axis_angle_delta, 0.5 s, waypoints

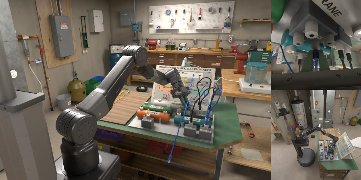R 604 -349 979, -50 -51 -70, 73 -68 -2, 13. Base. Camera -432 -467 1445, 86 37 -33, 39 -92 -2

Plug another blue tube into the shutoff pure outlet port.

position: 0.0 0.0 -0.7; rotation: 0.92 -0.39 0.09 0.6; gripper: 0.0
base: 0.0 0.0 0.0
